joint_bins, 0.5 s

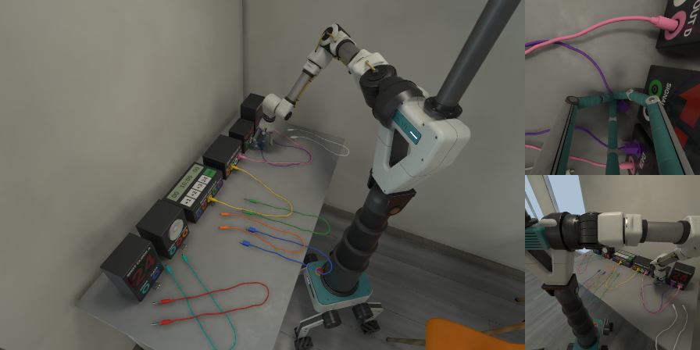R joints 58 95 -112 108 56 -35 91, 292 -624 14, 13 -9 -99, 54 -83 15, 0, tips 0 -3 199, 8 4 200, -4 3 201. Torso joints 479. Base. Camera 576 498 1029, -18 -66 -73, -98 22 4

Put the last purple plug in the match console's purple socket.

125 132 125 134 117 131 137 25 128 108 131 146 138 132 107 140 133 128 128 128 128
